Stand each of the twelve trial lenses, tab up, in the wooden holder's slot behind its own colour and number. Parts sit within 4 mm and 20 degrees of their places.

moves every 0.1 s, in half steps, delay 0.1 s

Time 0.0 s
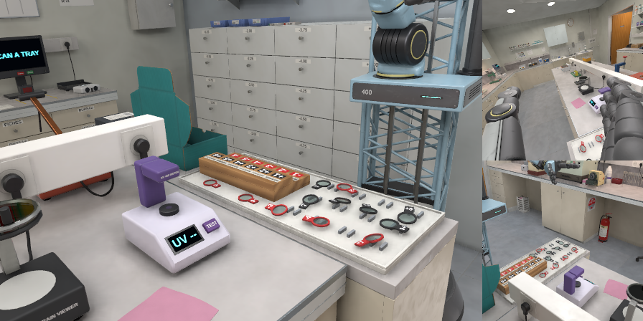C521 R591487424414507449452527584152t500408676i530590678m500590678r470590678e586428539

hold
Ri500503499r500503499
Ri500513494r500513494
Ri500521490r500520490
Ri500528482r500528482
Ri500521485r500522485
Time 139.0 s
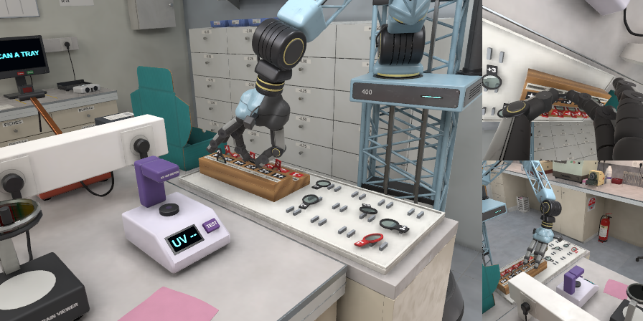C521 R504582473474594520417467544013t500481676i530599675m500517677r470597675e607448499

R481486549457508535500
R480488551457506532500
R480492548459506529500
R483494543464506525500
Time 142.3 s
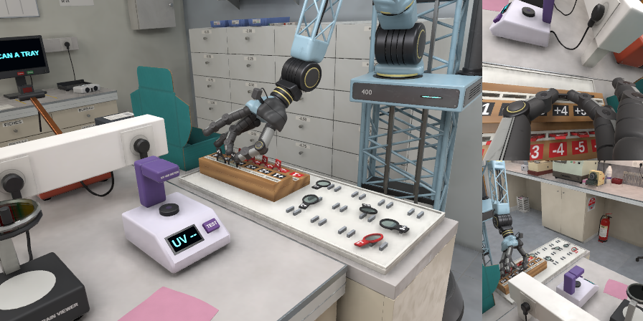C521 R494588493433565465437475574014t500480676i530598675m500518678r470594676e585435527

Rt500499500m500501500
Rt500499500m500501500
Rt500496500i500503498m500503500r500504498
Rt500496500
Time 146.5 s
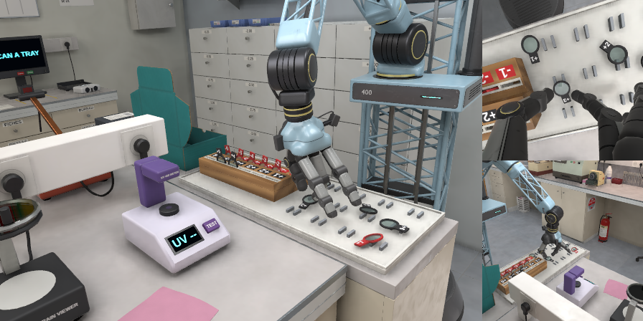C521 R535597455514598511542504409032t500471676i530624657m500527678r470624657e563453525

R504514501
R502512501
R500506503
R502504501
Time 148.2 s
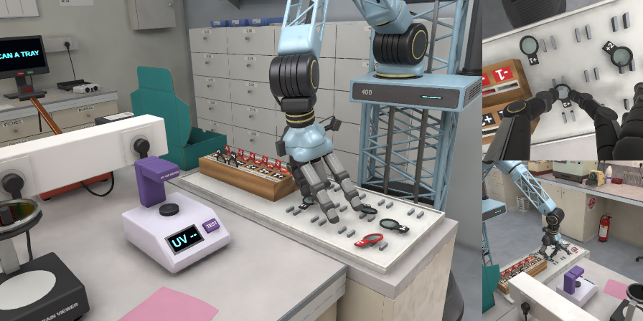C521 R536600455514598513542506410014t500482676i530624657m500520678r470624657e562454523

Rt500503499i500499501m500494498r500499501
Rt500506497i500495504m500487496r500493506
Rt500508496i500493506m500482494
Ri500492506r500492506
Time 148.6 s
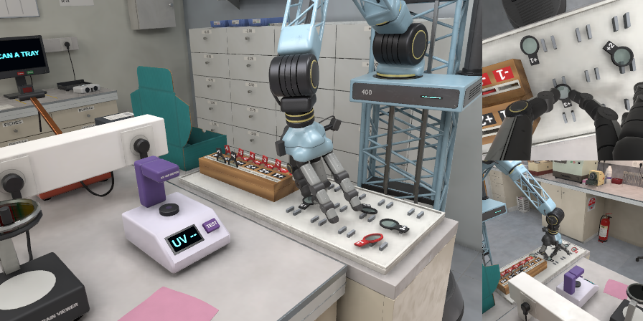C521 R536600455514598513542506410014t500483676i530623658m500521678r470623658e562454523

Ri500492506r500492506
Ri500492506r500492506
Ri500492505r500492505
Ri500492505r500492505
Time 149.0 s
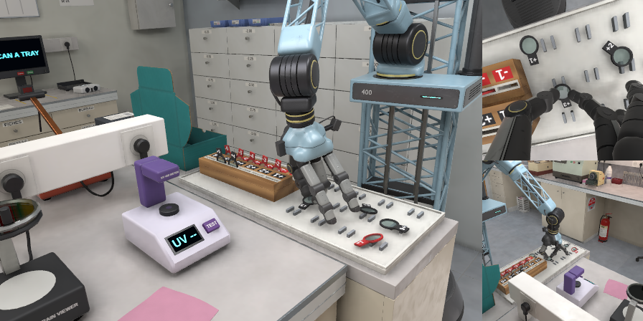C521 R536600455514598513542506410014t500483676i530614665m500520678r470613666e562454523

Ri500492505r500492505
Ri500492505r500492505
Ri500492504r500492505
Ri500492504r500493503
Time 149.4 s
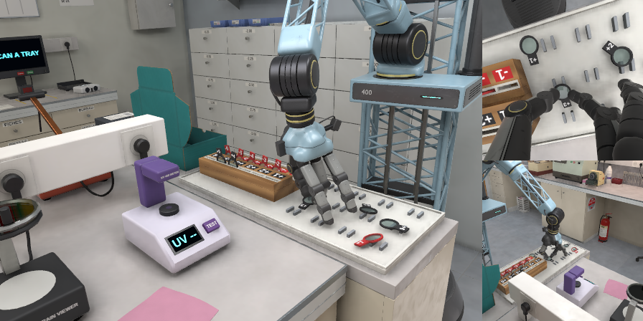C521 R536600455514598513542506410014t500483676i530605671m500520678r470604672e562454523

R500500500i500493504m500484494
R497494500t500508497m500486495r500497501
R494482501t500507497i500497502m500488496r500495502
R485462506496494502500t500506497
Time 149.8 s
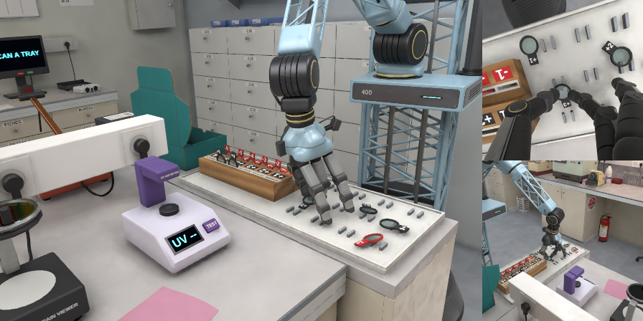C521 R536600455514598513543506410014t500482676i530596675m500520678r470599674e562454523

R472446513492484504500m500489496
R447442527487470507500t500506498
R427448536483458512500t500506498m500490497
R426468538483456512500i500501499r500501500
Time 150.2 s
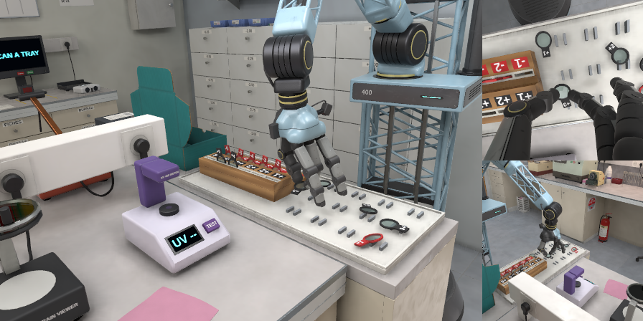C521 R530590457510599509552503415014t500482676i530595676m500520678r470595676e563448531

R439486531486462512500i500502499m500491497r500502499
R459506519491474508500t500505498
R480516509495486506500i500502499r500502499
R492514504i500502499r500502499
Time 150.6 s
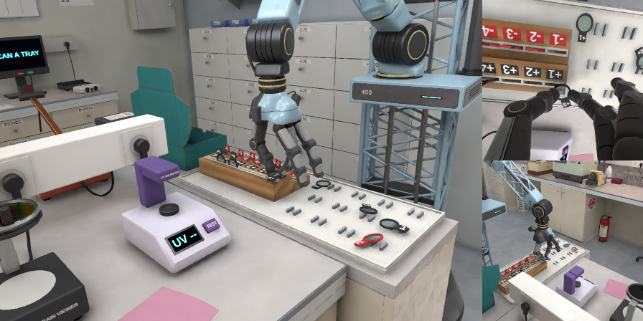C521 R517586464501600501573499432014t500482676i530597675m500519679r470596675e560444541

Rr500502499
R500500500500500500500
hold
hold
R502506501
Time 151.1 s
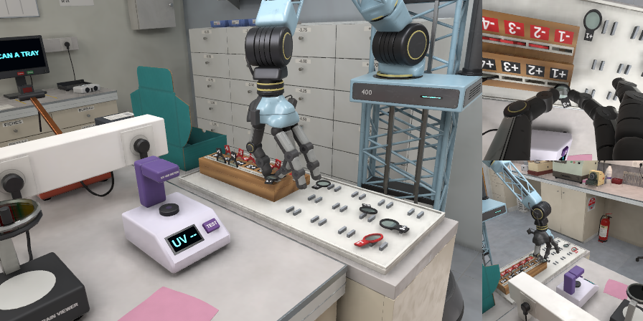C521 R515588464500600500575500434014t500482676i530598675m500519679r470598674e560445541

R503510503
R503510500
R501506498i500502499r500502500
R500504500t500502499i500508496m500495498r500508496
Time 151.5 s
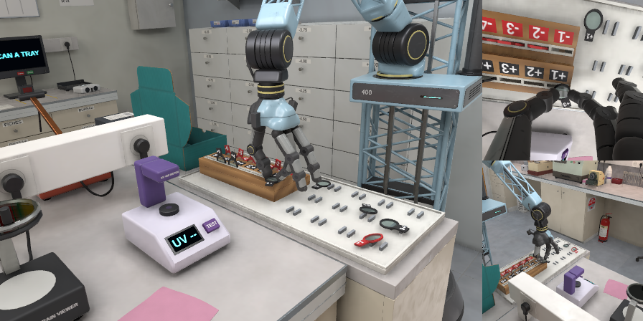C521 R516590464500600500575500434014t500482676i530598675m500519679r470598674e559445541

Rt500496500i500518489m500500499r500516491
Rt500492500i500523485m500504499r500520486
Rt500492500m500505500
Rt500492500i500511491r500512490
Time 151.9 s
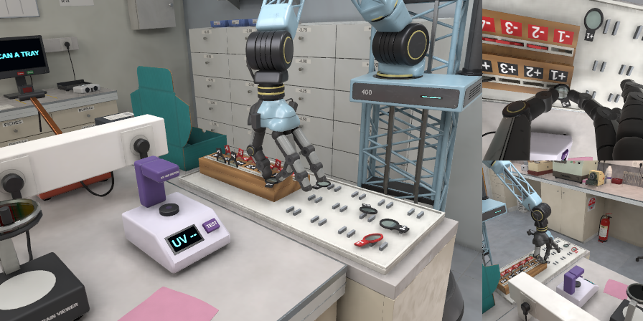C521 R516590464500600500575500434016t500480676i530614666m500519678r470613667e559446540

R500500500500498500500t500494500
Rt500497500i500503497
R500498500t500501500i500504496
R500492500i500504496
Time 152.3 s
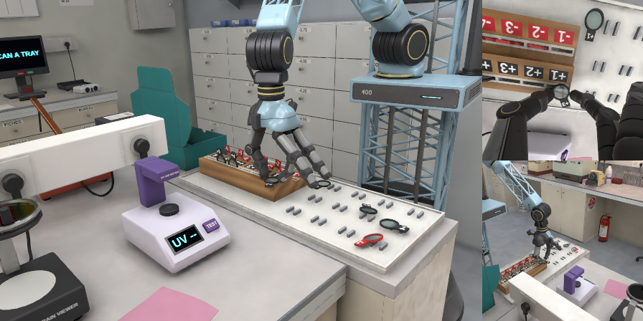C521 R516590464500600500575500434028t500472676i530622660m500524678r470624657e559446541

R500484500500504500500
R501480498506518499500i500504496
R500482497510534498500i500503497
R498486493514552498500
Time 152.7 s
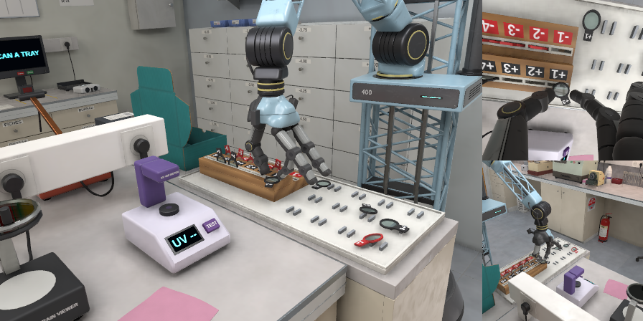C521 R516587464501600502569501428026t500474676i530622660m500524678r470624657e561445539

R493486492518564499500
R496488489522572502500
R496492486523572506500
R494496488525572507500
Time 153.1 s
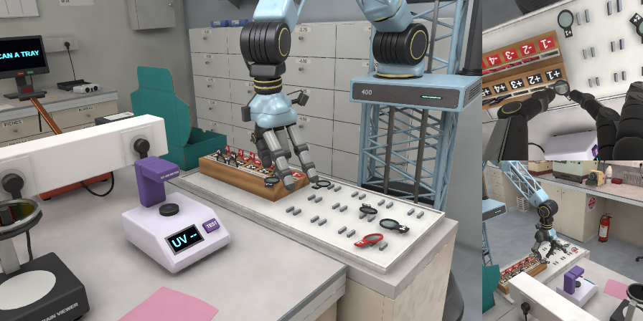C521 R515585463504599512536510407026t500474676i530621660m500524678r470624657e564447531

R494498488524572509500
R494500488524572512500i500503497
R497500487526570516500
R497502487526570518500
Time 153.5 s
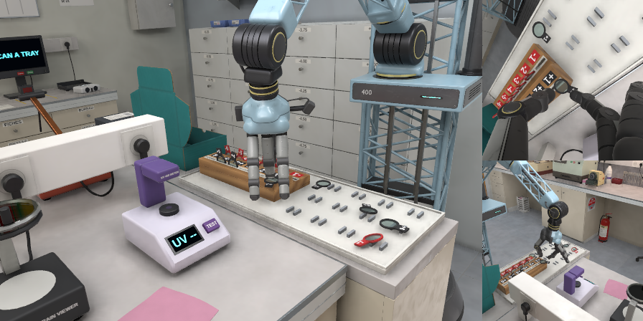C521 R514584461507596527483527405026t500474676i530621660m500524678r470624657e568453518

R497504487527568521500i500503497
R496506489528568523500
R494506488528566525500
R494508488529566528500i500503497
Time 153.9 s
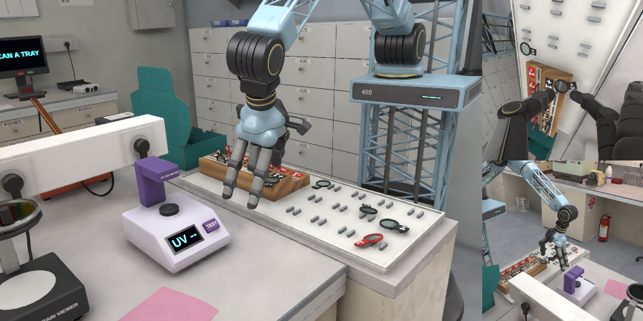C521 R514584458511590542431538438026t500474676i530619662m500524678r470624657e572466503

R496510489527564530500
R499512489528562533500i500503497
R496512489529560534500i500506494
R496514489531558535500i500507494
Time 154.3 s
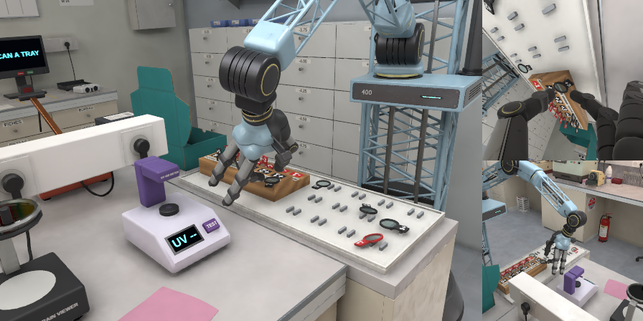C521 R513586456514584553407529478026t500474676i530618663m500524678r470624657e574475495

R496518492529552534500
R499520494525542530500
R498518496518534525500
R498518499512522517500
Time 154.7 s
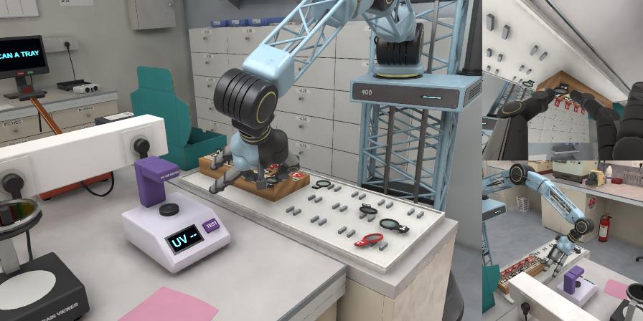C521 R512589454516576563402506518026t500474676i530624658m500524678r470624657e576490486

R499516502507512508500
R502510501503504503500
R500504500
hold
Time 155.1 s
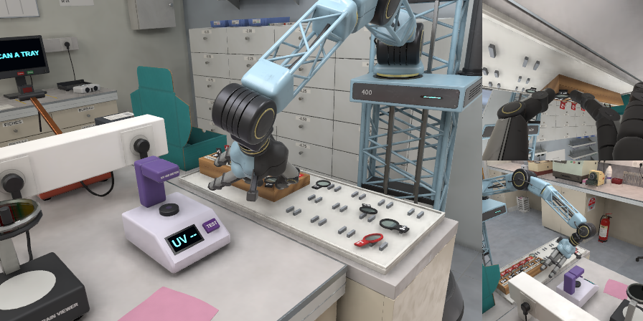C521 R512592454518573566405496530026t500474676i530624657m500524678r470624657e576496484

hold
hold
R499504504500496500500
R499510507500492500500
R501510506
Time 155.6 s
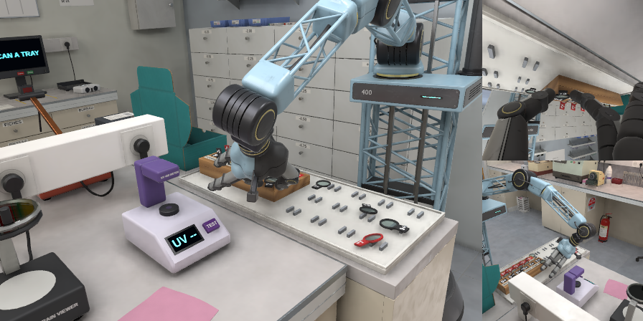C521 R512592455517573566404496529026t500474676i530624657m500524678r470624657e576496484

R500506503t500501500m500498500
Rt500505500m500495500
hold
R500500500t500505500m500495500
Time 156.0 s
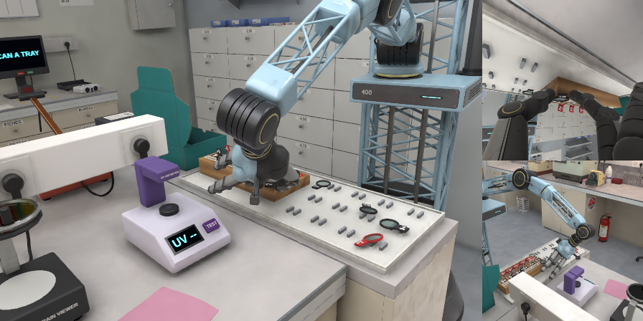C521 R512594455515573567404496526022t500476676i530624657m500521678r470624657e576495484

Rt500505500m500495500
Rt500505500m500495500
Rt500501500m500498499
Rt500503499i500499501m500493497r500498502
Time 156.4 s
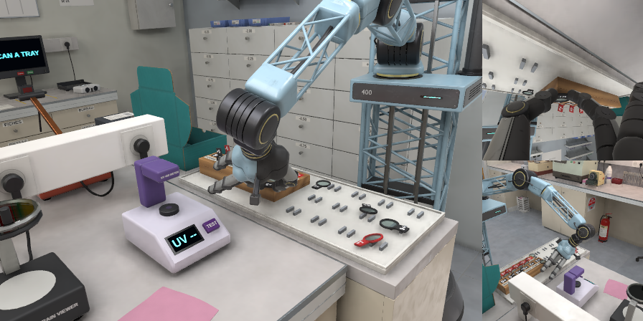C521 R512594455515573567404496526015t500480676i530624657m500518679r470624657e576496484

Rt500505497i500495505m500489495r500494505
Rt500507497i500490508m500488495r500493506
R500498500t500508497m500488496r500492506
R500492500i500492506r500492506
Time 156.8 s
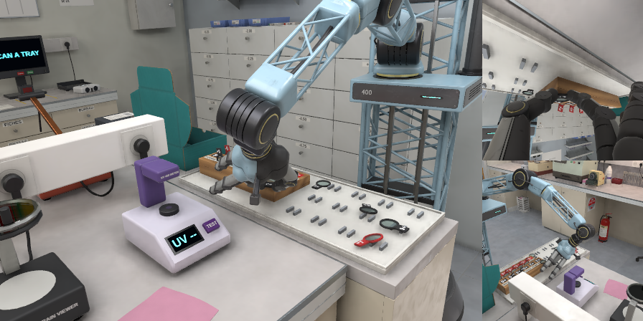C521 R512594455515573567404496526013t500480676i530620661m500517678r470620661e576496484

R499482502497500503500i500492506r500492506
R498472509491500511500i500492505r500492505
R496466517482502519500i500492505r500492505
R494466526472504529500i500493504r500492505e560380528
